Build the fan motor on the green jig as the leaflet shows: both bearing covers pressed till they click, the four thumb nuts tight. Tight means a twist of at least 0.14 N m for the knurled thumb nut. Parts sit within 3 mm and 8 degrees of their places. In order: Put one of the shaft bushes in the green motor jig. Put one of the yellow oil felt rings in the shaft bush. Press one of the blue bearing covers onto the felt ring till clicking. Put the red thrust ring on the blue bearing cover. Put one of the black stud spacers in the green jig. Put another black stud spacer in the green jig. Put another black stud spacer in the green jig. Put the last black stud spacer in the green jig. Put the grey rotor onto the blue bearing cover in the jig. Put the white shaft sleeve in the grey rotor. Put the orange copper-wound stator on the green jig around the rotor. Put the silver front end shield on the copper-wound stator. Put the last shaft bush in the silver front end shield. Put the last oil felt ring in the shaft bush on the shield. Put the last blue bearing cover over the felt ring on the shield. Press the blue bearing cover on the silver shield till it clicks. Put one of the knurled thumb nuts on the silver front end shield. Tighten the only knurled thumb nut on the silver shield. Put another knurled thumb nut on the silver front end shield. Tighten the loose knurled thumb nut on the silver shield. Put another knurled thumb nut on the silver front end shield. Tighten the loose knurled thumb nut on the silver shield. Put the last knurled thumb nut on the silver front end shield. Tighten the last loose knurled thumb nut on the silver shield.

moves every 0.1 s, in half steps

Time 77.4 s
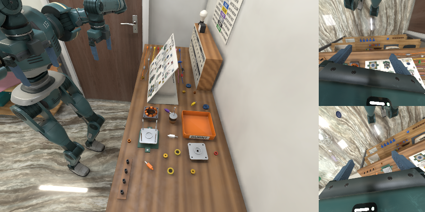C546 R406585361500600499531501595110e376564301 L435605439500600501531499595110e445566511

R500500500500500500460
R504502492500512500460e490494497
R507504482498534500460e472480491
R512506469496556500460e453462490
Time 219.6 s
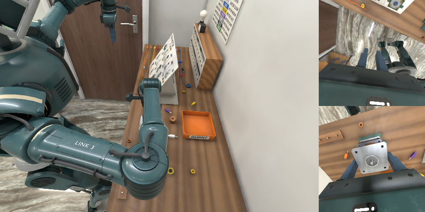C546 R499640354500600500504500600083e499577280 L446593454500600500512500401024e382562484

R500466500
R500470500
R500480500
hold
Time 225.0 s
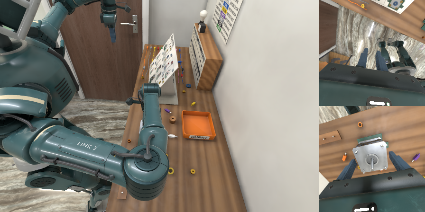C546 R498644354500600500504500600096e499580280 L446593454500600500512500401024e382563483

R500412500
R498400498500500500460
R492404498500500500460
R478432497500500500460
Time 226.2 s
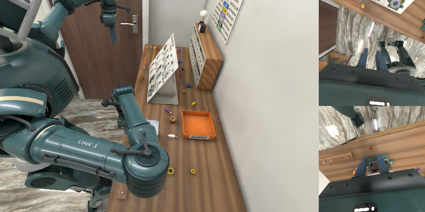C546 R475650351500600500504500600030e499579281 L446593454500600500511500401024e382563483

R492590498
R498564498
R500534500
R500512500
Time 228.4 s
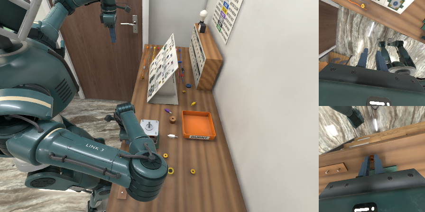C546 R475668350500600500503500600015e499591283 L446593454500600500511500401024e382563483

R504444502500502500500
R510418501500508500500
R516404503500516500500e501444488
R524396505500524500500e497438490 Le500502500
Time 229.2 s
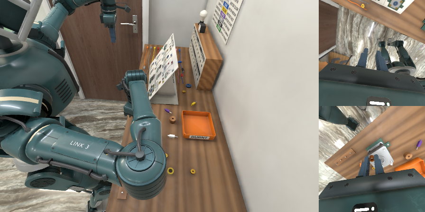C546 R488630353500600500547500588015e498572278 L446593454500600500511500401024e382563483

R569452512500568500500
R551474509500550500500
R530494506500530500500
R514502501500514498500
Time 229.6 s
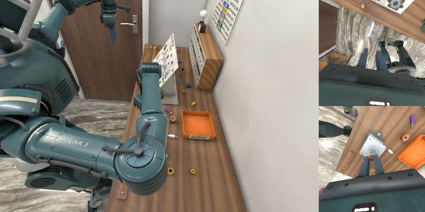C546 R498626355499600500573500568015e498570279 L446593454500600500511500401024e382563483

hold
R500500500
R500500500500500500500
R500502500
R502512500e500498502
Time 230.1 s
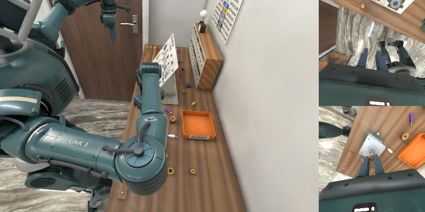C546 R498626355500600500573500568015e498570279 L446593454500600500511500401024e382563483

R504524500
R504526500
R500524500
R500518500
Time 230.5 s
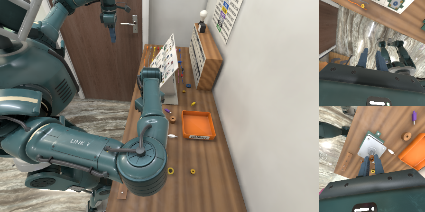C546 R498631354500600500573500568015e498571280 L446593454500600500511500401024e382563483

R500516500
R500524500
R498536500
R500540500
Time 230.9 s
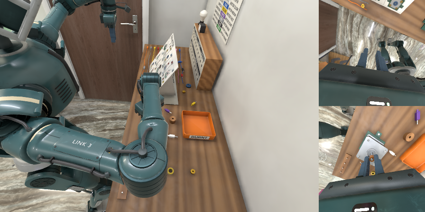C546 R498636354500600500573500568015e499574280 L446593454500600500511500401024e382563483

R500538500
R500528498
R498516500
hold
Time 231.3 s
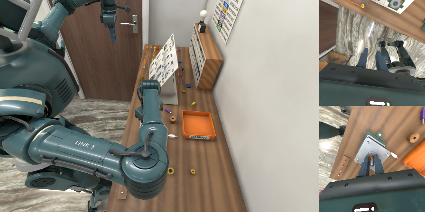C546 R498642354500600500573500568015e499577280 L446593454500600500511500401024e382563483

R500502500
hold
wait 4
R502502498
hold
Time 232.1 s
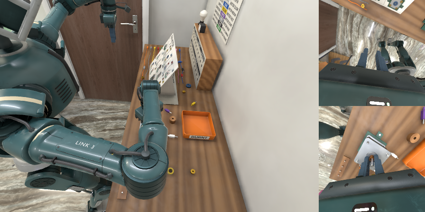C546 R498643354500600500573500568015e499577280 L446593454500600500511500401024e382563483

hold
hold
R500502500500500500514
R500502500500500500509
hold
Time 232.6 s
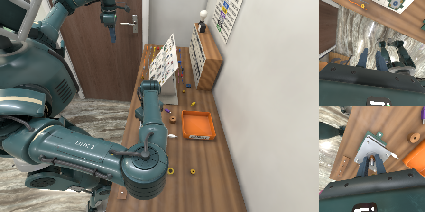C546 R498643354500600500573500568024e499577280 L446593454500600500511500401024e382563483

hold
hold
hold
R500474500
R500446500
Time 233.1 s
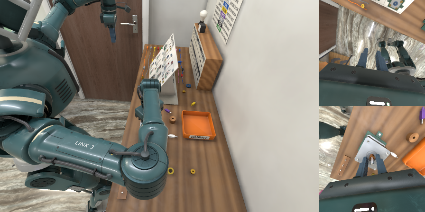C546 R498639354500600500573500568024e499576280 L446593454500600500511500401024e382563483

R502424498
R504418494500502500518e492456494
R511434483500508500500e489466485
R520462469498518500500
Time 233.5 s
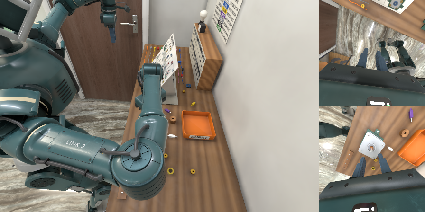C546 R500625352500600500576499565041e497569277 L446593454500600500512500401024e382564483

R533496450498528502500
R543520434500536502500
R546540426500542500500
R546552426500544500500
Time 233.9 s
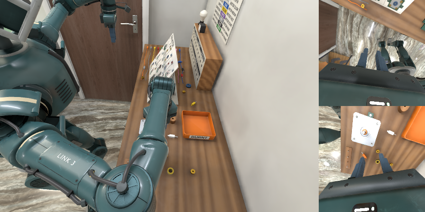C546 R509630338500600500591500541042e493572266 L446593454500600500511500401024e382564483

R546560430500544500500
R547564431500544500500
R545566432498548498500e478520465
R541570436498550498500e480518471
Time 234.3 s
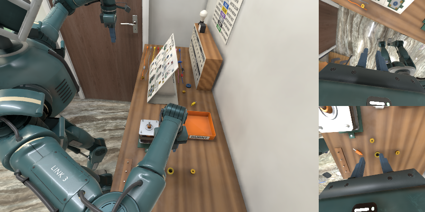C546 R519644323500600500600500508042e488578257 L446593454500600500511500401024e382563483

R533578448500534500500e487522481
R524584461500514500500
R515572475
R507554488
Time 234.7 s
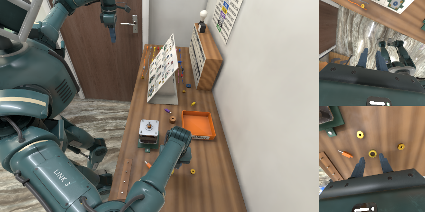C546 R523660316499600500600501497042e486583254 L446593454500600500511500401024e382564483

R502528496
R500510500
hold
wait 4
R500498500
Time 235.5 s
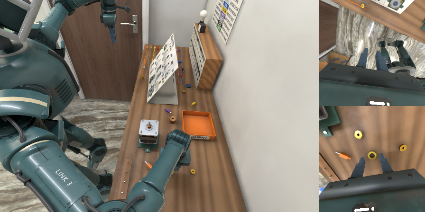C546 R523662316500600500600500497042e486584255 L446593454500600500511500401024e382564483

hold
hold
hold
R500514500
R500528498
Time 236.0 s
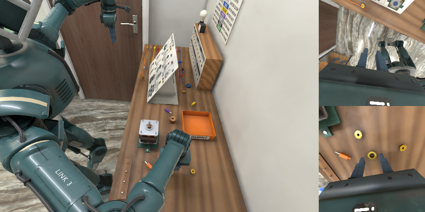C546 R523663316500600500600500497042e486584255 L446593454500600500511500401024e382564483

R500534498
R500528498
R500518500
R500506500
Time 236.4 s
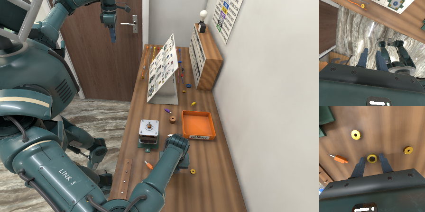C546 R523669315500600500600500497042e487586256 L446593454500600500511500401024e382564483

hold
R500498500500500500474
hold
R500500500
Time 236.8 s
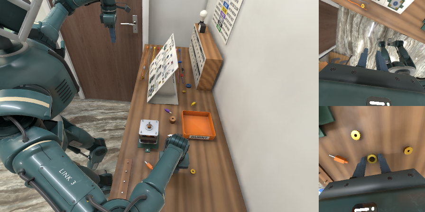C546 R523669315500600500600500497031e487586256 L446593454500600500511500401024e382564483

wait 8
R500502498
hold
hold
R496486506500504500500
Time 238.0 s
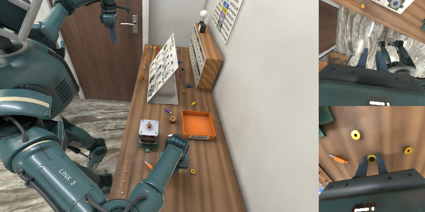C546 R523668315500600500600500497026e487586256 L446593454500600500511500401024e382564483

R491468514500508500500
R482446533500512500500
R470432548500516500500
R465424556500520500500e515472517
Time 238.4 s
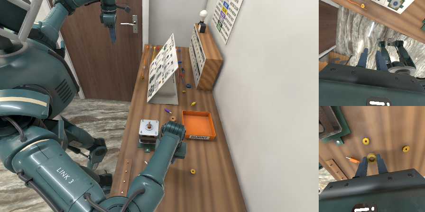C546 R519658321500600500599500488026e487584256 L446593454500600500511500401024e382564483

R465424558500522502500e515466523
R465426556500524502500
R463428556500526502500
R461430562500524500500
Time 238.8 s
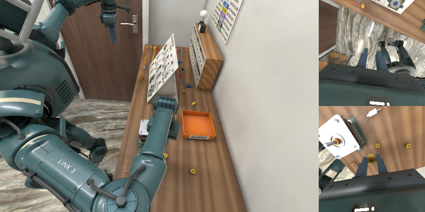C546 R512642333500600500596500471026e491577262 L446593454500600500512500401024e382564483

R457436566500524500500
R456448570500526500500
R456460570500528502500
R461476560500522502500
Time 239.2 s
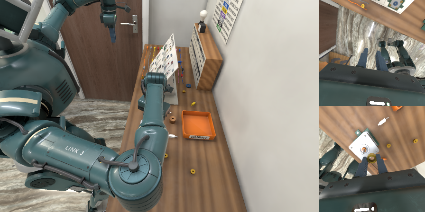C546 R501630350500600500587500451026e496572273 L446593454500600500511500401024e382564483

R470488546500516500500
R483494525502508500500
hold
hold
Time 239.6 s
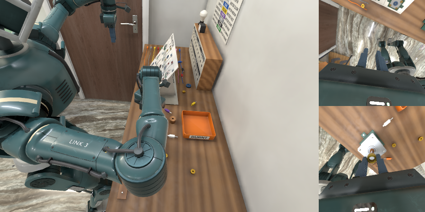C546 R498629354500600500585500447026e498571279 L446593454500600500511500401024e382564483

hold
R502516502
R504530502
R502538502e504512504
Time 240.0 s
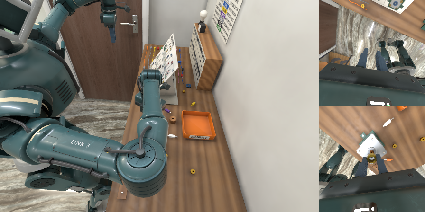C546 R498632354500600500585500447026e498572279 L446593454500600500511500401024e382564483

R500536502e502506504
R500532500e502510502
R500526500
R500520500
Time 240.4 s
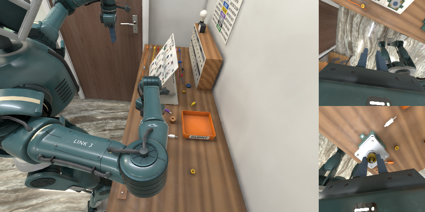C546 R499639354500600500585500447026e499574280 L446593454500600500511500401024e382563483

R500520500
R500520500
R500524498
R500520498
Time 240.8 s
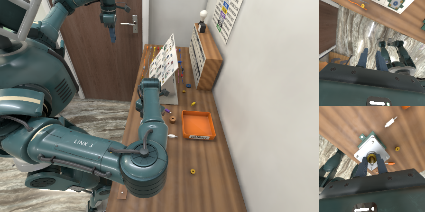C546 R499641355500600501585500447026e499575280 L446593454500600500512500401024e382563483

hold
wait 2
R500506498
R500494498
R500484498
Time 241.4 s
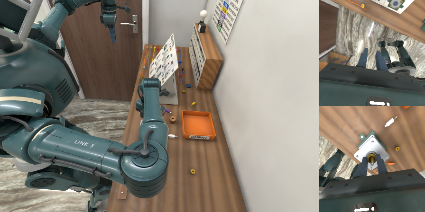C546 R499641355500600500585500447026e499575280 L446593454500600500512500401024e382564483

R498476498
R498484498
hold
hold
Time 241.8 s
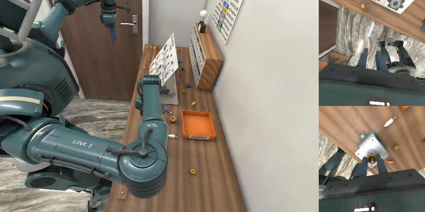C546 R498637354500600500585500447026e499574280 L446593454500600500511500401024e382563483

R500500500504500498500
R500500502510500493500
R500500502514500491500
R500500500514500491500
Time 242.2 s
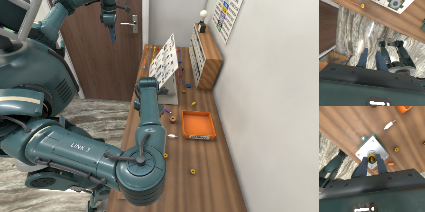C546 R499637355505600507585500447026e498575277 L446593454500600500511500401024e382563483

R500500500514500491500
R500498500512500491500
R500498500512500491500
R500498502512500493500
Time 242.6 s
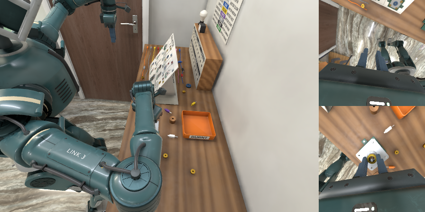C546 R499637355511598516585499447026e496576272 L446593454500600500511500401024e382563483

hold
R500500500
hold
hold
R500500500502500498500
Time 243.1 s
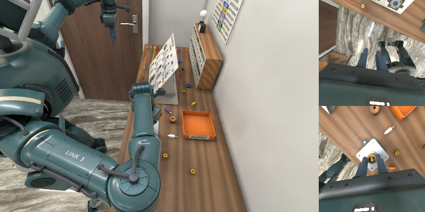C546 R499637355512598518585500447026e495576270 L446593454500600500512500401024e382563483

R500502500
R500502498502500498500
R500502498502500500500
R500504500502500500500
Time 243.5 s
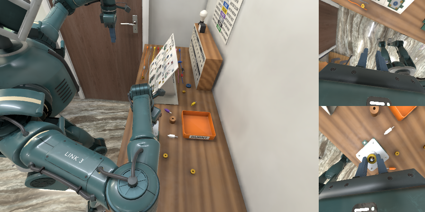C546 R499638354513597520585500447026e495576269 L446593454500600500511500401024e382563483

R500506500502500500500
R500510500
R500514500
R500516500
